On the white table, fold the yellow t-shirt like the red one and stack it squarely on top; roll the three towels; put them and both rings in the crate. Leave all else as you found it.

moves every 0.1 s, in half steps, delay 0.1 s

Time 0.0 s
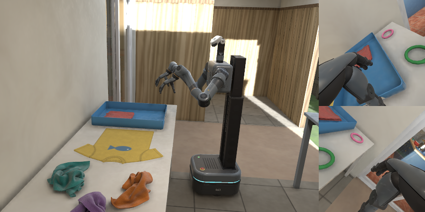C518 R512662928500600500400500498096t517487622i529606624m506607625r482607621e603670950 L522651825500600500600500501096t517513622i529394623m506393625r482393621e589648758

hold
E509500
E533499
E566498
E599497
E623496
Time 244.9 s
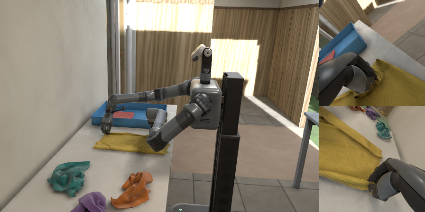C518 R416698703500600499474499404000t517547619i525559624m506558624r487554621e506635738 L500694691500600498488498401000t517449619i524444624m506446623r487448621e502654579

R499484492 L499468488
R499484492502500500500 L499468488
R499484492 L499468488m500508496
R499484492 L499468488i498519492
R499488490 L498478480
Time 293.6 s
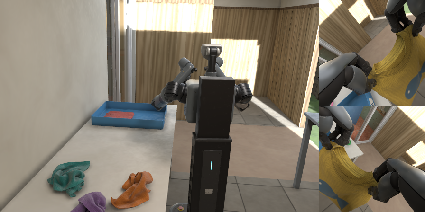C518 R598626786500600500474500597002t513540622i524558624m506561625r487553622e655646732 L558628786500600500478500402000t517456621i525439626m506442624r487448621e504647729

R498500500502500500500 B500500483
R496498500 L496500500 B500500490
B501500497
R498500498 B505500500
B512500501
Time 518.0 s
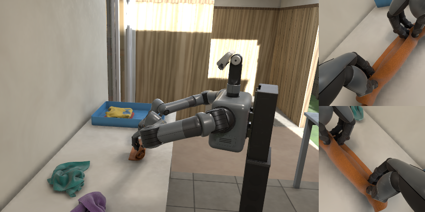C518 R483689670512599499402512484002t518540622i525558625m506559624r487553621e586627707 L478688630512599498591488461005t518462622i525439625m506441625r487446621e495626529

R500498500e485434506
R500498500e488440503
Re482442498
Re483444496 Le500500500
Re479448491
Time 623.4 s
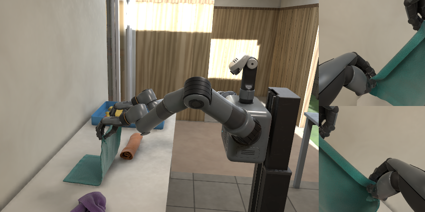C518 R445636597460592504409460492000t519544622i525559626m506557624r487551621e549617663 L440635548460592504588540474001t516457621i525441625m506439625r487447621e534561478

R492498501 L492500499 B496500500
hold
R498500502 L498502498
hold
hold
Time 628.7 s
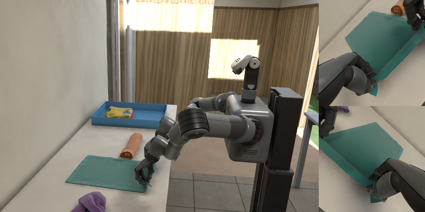C518 R499689591519598497402519498000t518544622i525559626m506557624r487551621e564632669 L491688542519598497593481468001t516458622i525442625m506440625r487447621e530584466

R468504505495500474500 L468504503495500474500
R468504505495500474500 L468504505495500474500
R470508505496500478500 L472510505496500478500
R470512505498500482500 L472514505498500482500
R470514505498500484500 L472514503498500482500
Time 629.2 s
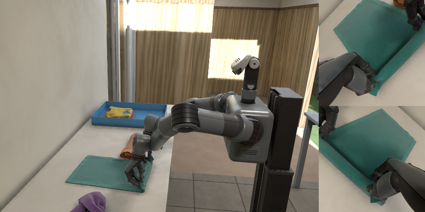C518 R490691592544590493410543496000t518543622i525559625m506557624r487551621e555631663 L482690543543590493585457469001t516458622i524442624m506440625r487447621e524584476

R472514505496500484500 L472514503498500482500
R472514505496500484500 L472514503496500484500
R474514505498500484500t503527486 L474514503497500486500
R480508504499500490500t502519491i499483493m500493497r500503500 L482506502499500490500t504480491i499514495m500509497r500498500
R488500503t500504498i499492497m500498499r499506500 L488500501t502495498i500505498m500504499r500495500
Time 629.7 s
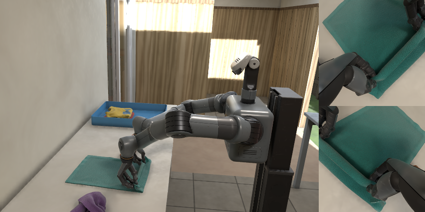C518 R484694593556583491417556495000t518543622i525559625m506557624r487551621e548632655 L476693544556583491578444470001t516458622i524442624m506440625r487447621e520593483

R490496503500500502500t498488501i500504499m500507500r499509500 L492496501500500502500t501511501i501494500m500495500r499489500
R492496501501500506500t498492502i500500499m500502501r499506500 L494496501501500506500t501508502i500498500m500500499r500494500
R492494501501500506500t498486502i501505499m500507501r499508500 L490494501501500506500t501513501i501493500m500494499r499492500
R492492501501500506500t499493501i500503500m500502500r500505500 L490492501501500506500t500507501i500497500m500498500r500497500
R494484501503500512500t500491500i501508500m500507500r499509500 L494484505501500512500t500508500i501492500m500493501r499493500e504476500
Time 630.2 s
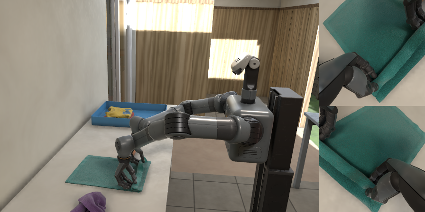C518 R480694594556582491417556495011t517533624i525561624m506561625r486560621e547632653 L472693545556582492577444470014t517468624i525438625m506438624r486438621e519594484

R500476502504500518500t501499500i500502501m500501500r500502500e513486523 L501476506502500518500t500502500i500498500m500498501r500498500
R504472502502500522500t501495500i501506500m500506500r499506500e517486526 L505472508502500522500t500505500i501494500m500494500r499494500
R504472502502500522500t500499500i500501500m500502500r500502500e519486526 L505472508504500522500t500502500i500499500m500498500r500498500
R502474500504500522500t500494500i501506500m500507500r499507500e516492520 L503474508504500522500t500505500i500495500m500494500r499494500
R502476500504500522500t500499500i500501500m500501500r500501500e518496520 L503476508502500522500t500502500i500498500m500498500r500498500
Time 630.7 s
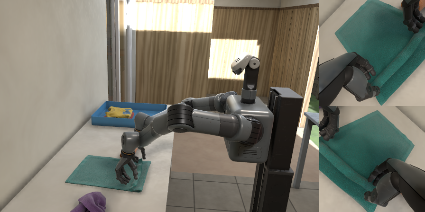C518 R479689594542590493409542496026t517525624i525568625m506568625r485569621e550629659 L472687546543590493585457469029t517476624i526430624m506431625r485430621e522586482

R510484499503498524500t500494500i501506500m500505500r500505500e525498525 L513482509505504524500t500504500i500495500m500495500r500496500
R522490498503494526500t500498500i500501500m500501500r500501500 L523490510505506528500t500502500i500498500m500498500r500498500
R526492497505494528500t500495500i500505500m500505500r500505500 L529494511505506528500t500504500i500496500m500496500r500496500
R528494495505494530500t500499500i500501500m500501500r500501500 L529494511505508528500i500498500m500498500r500498500
R526496495503492530500t500495500i500504500m500505500r500504500 L529496509507508527500t500504500i500497500m500497500r500497500
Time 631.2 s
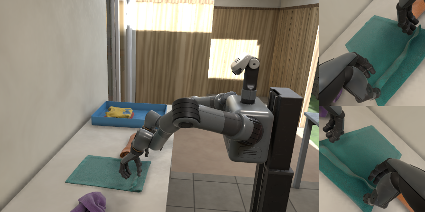C518 R482685594520598498402520494036t517520624i526573625m506573625r485574621e557629665 L475683549520598496591480465038t517480624i526426625m506426625r485426621e526580477

R526496495503492528500t500498500i500501500m500501500r500501500 L527496509507508529500
R526496495505494528500t500495500i500504500m500504500r500504500 L527494509505506530500t500503500i500497500m500497500r500497500
R524496495505494526500t500497500 L525494509505506526500
R516498498502496516500 L515496506504504516500r500498500
L504498504
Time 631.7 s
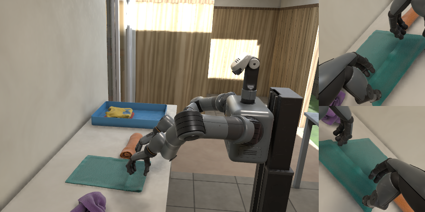C518 R488683593494600502401494488046t517515624i526578625m506578625r485578621e567632671 L482682551494600500591505459047t516484624i526422625m506421625r485422621e528588466

hold
hold
hold
hold
R500498498
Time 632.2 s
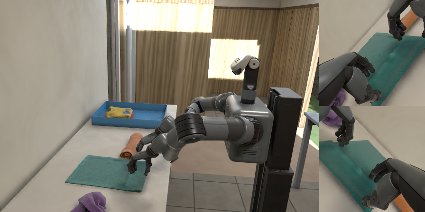C518 R488683593491600501401492488048t517515624i526579625m506579625r485579621e568632671 L482682552492600501591508458047t516485624i526421625m506421625r485421621e528589465

hold
hold
hold
R504514500501498508500t500502500i500499500m500499500r500499500 L506514499501500508500t500499500r500502500
R508528497501498514500t500503500i500497500m500497500r500497500 L512528497501498514500t501494500i500503500m500502500r500504500e495532492
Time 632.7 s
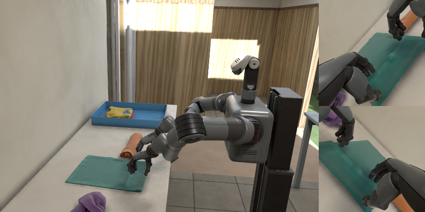C518 R488683592491600501401492488048t517515624i526579625m506579625r485579621e568632671 L482682552492600501591508458047t516485624i526421625m506421625r485421621e528589466

R510536497504498516500t500506499m500498499 L514536497504498516500t500497500i500502500m500503500r500502500e494538497
R510534497504496516500t500502500m500498500 L514534497504498518500t500495500i500502500m500502500r500504500
R510536499502496516500t500504500i500497500m500498500r500497500 L514534497502498518500t501486498i499508499m500505499
R508534497502498516500t501511498i499493498m500496499r500497500 L512532497501498514500t500498500i500504500m500504500r500503500
R506526497501498508500t500499500i500499500m500499500 L508526499t500496500i500503500m500503500
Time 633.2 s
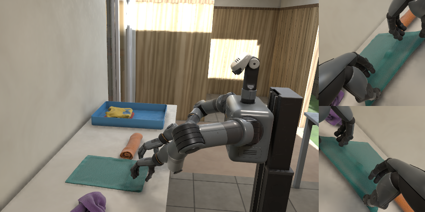C518 R490691592478597503404478485040t517519624i526575625m506576625r485576621e573639671 L485690551477597503589522460036t517477623i526425624m506424625r485425621e527599464

R502520500500500498500t500505500i500496500m500498500r500498500 L502520500500498498500t500505501r500501500
R498516500499500492500t500497501i500501501 L498516500499500492500t500503500m500501500r500501500
R498514500499500492500t500502500i500499500m500499500r500498500 L498514500499500490500i500501500r500501500
R498514500499500492500t500498500m500498500 L498514500499500492500m500501500r500501500
R500514500499500492500t500501500i500497500m500498500r500497500e492494499 L500514500499500494500t500498500i500502500m500503500r500503500
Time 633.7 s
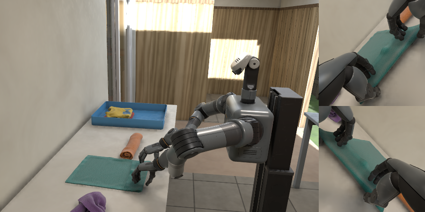C518 R490697592478597503404479484032t517524623i526571625m506573624r485572621e574641670 L485696551479598503590521461034t517478623i526428624m506428625r485427621e526603465

R498508500t500502500i500499500m500499500r500495500 L500510500t500497500i500501500m500501500
R496504502500500502500t501509498i500495499m500498499 L498504500500500502500t501489498i500505499m500503499r500505500
R496504502501500506500t502520495i499489498m500495499r500496500 L494504501501500506500t502478494i499511497m500506498r500505500
R496504500501500506500t502522494i499488497m500494499 L494502501501500506500t502477493i499513497m500507498
R496502500501500506500t502524491i499485495m500492498r500498500 L496500500501500506500t503477491i499514496m500508498r500503500
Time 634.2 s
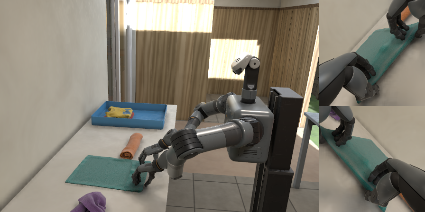C518 R490699592479598503403480484019t518532622i525566624m506570624r486567621e573641670 L485698551479598503590520461018t518467621i525434623m506432624r486433621e526604466

R498500500501500508500t502519491i499486495m500491497r500496500 L498500498501500508500t502483493i499512497m500508498r500504500
R498500500501500510500t502517492i499486495r500496500 L498500498501500510500t502484493i499512496m500507498r500504500
R496502502501500510500m500493498r500496500 L496502500501500510500t502484493i499513496m500506499r500504500
R496502502501500510500t502517492i499485495r500497500 L496502500501500510500t502483492i499515495m500506499r500504500e496506504
R496502502501500514500t502518491i499484494m500493498 L498502500501500512500t502482492i499516495m500507499r500504500
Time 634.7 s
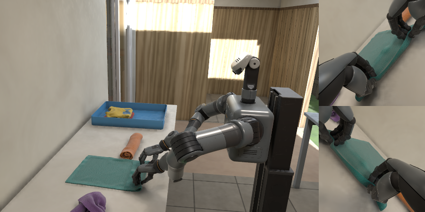C518 R489699592472596503405473484001t519545619i525561623m506563623r486562621e575643669 L484698551472596503588527461000t518455619i525439623m506440622r486438621e526607466

R498502502502500516500i499483494m500492498r500498500 L498502500502500516500t502481491i499517494m500507498
R498502500504500518500t502519491r500498500 L498502500502500518500m500508497r500503500
Rm500492497 L498502500501500512500t503480490i498518493m500508497r500503500
R500502500500500504500i499482494m500491497r500498500
Rt502520490i498481493
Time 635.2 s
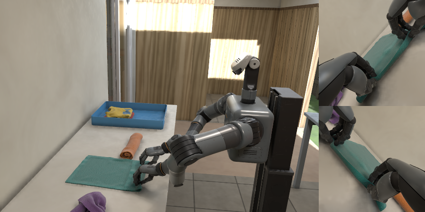C518 R488699592460592505409461483001t519545619i525561624m506562624r486558621e578647668 L483698551460592505584539462000t518455619i525440624m506441623r487444621e526611466

L500500500m500508497r500501500
Rt502521489i498481492m500490496r500498500 Lt503479489i498519492
Lm500509496
Lt503478489r500501500
Rt502522489 L502500500
R508496499500500498500i498480492 L510494497
R518490498500500496500 L520490496500500496500i498520492
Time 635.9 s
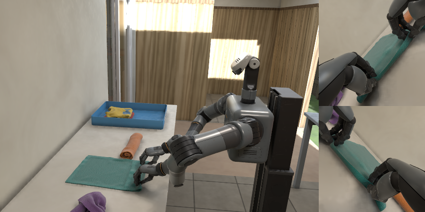C518 R488699592460591505409461484000t519545620i525561624m506562624r487556621e578647669 L483697551460592505584539462000t518455620i525440624m506442624r487446621e526611466

R526486497500500496500e503486510 L524486495
R526486495499500494500 L524486497499500494500
R522490496498500484500 L522490498498500484500t503478488m500510496r500501500e501472494
R518494496497500472500 L518494496497500472500
R518496496497500468500 L518498496497500468500t503477488
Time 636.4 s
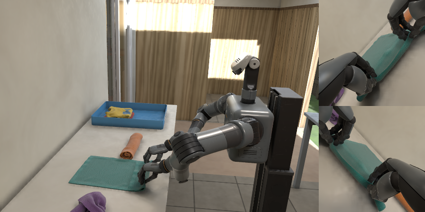C518 R495696591469595504406470484000t519544620i525561625m506562624r487556621e578644671 L489695550469595504587530461000t518455620i525440624m506442624r487446621e527607464

R518496496497500468500m500490496 L518498496495500468500i498520492
R508490497495500472500 L508492499495500470500
R496486500495500474500 L496486502497500474500
R490486503497502476500t503523488m500490496r500499500 L488486501497500476500r500501500
R488486503497502476500 L486486501498500478500i498520492e496456521
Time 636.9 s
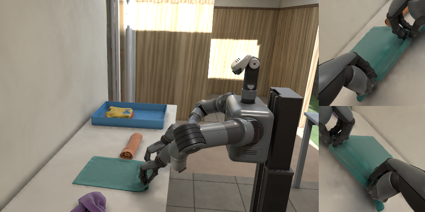C518 R497694591495600500401495485001t519544620i525560624m506561624r487556621e573638671 L492693550496600501592504461000t518455620i525441625m506443624r487447621e527598464

R488486501497500476500 L486486501498502478500e496454523
R490486501498500478500i498480492 L488486501496502478500t503476487i498520491e496462523
R494490501 L492490501497500486500t503475487m500510496e498476514
R498498500500500496500
Rt503524488m500490496 L502500500
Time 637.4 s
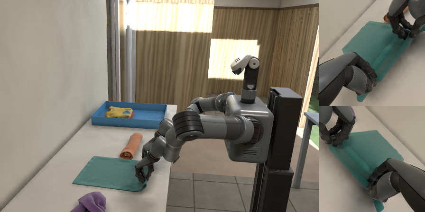C518 R495691591512599499402511485001t519543621i525560625m506561624r487555621e567633670 L490690550512599498591488460000t518456621i525441625m506443624r487448621e527588468

Li498521491
hold
Rt503525487i498479491r500499500
R496500500497500494500 L496500500499500494500r500501500
R488500501496502484500 L486500501498500482500
R480498502497502476500 L478500502497502476500
